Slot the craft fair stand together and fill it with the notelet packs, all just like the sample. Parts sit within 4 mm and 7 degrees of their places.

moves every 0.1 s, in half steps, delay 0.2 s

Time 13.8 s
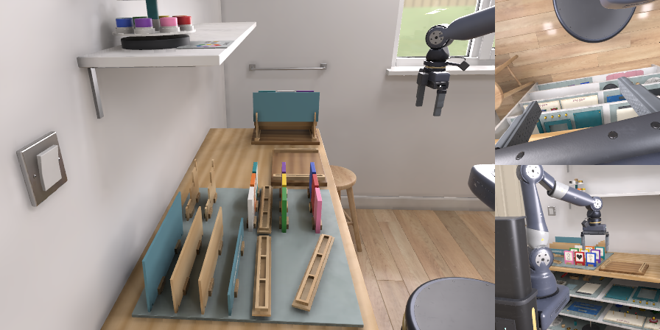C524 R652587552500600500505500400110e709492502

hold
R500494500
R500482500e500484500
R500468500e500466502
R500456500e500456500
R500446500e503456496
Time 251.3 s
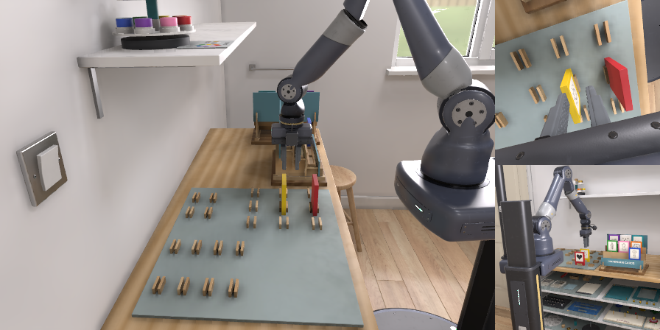C524 R532614496500600500600500492026e578486479

hold
hold
hold
hold
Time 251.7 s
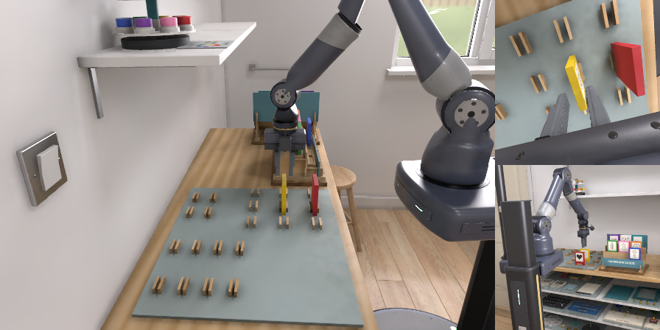C524 R528615491500600499600500492026e575488477

hold
hold
R502498502
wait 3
R500520500
R500540500
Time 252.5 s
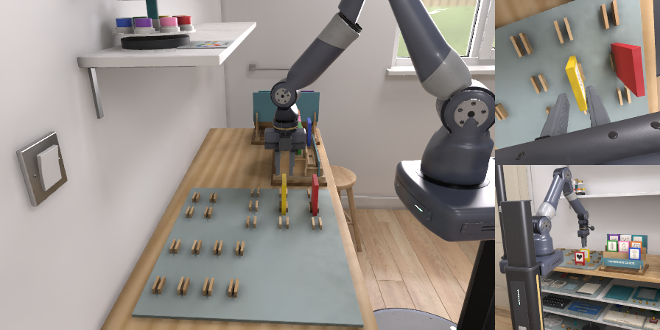C524 R528614491500600499600500492026e576487477

R500538500
R500524500
R502510500
R502502500
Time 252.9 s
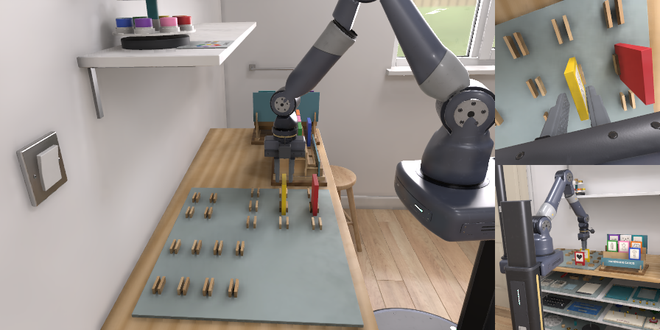C524 R527621491500600499600500492026e572491478

hold
R502500500500500500483
hold
hold
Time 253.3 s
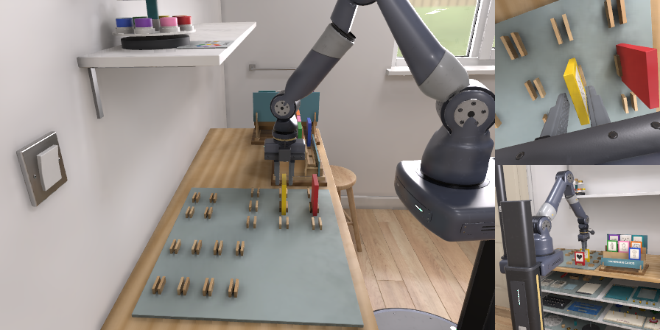C524 R528622491500600499600500492026e571492479

hold
hold
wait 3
R502478500
R502458500
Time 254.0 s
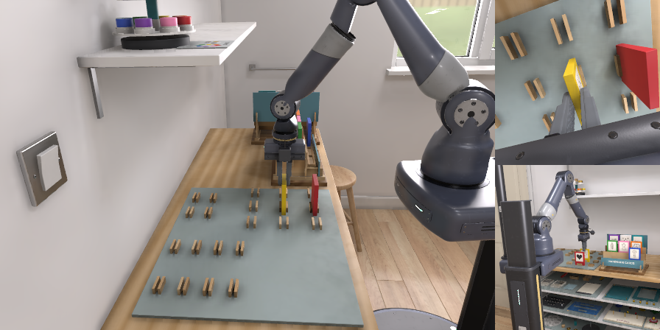C524 R528622491500600499600500492011e571492479

R506446503
R509442509
R523440524
R536438538
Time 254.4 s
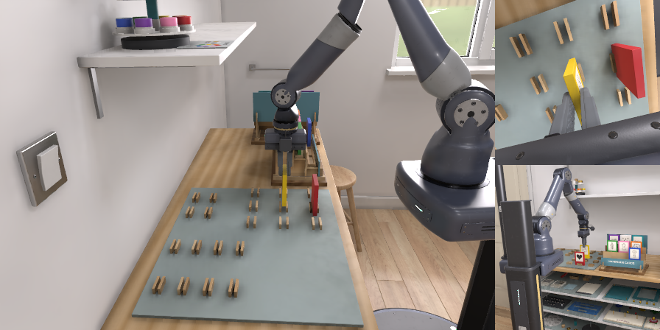C524 R528613492500600499600500492011e575488477

R550440553
R559442564
R558446570
R557450572
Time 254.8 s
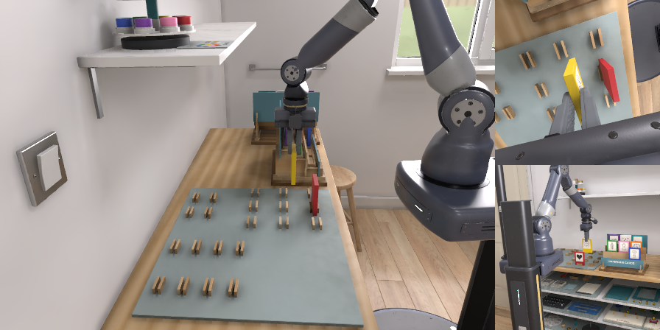C524 R537600501499600499600500492011e587480478

R555458575
R548468579
R541480584
R537490587
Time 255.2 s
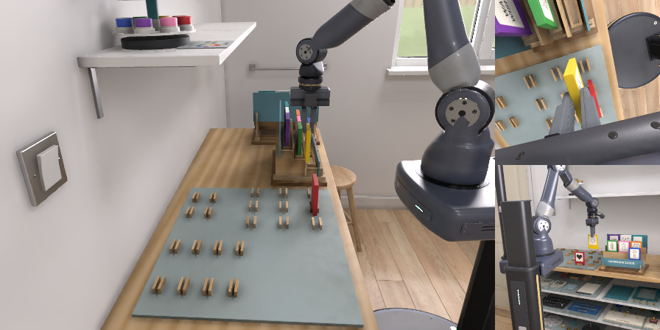C524 R548590517499600499600501492011e599476481

R531500588
R524508589
R516520590
R512528591
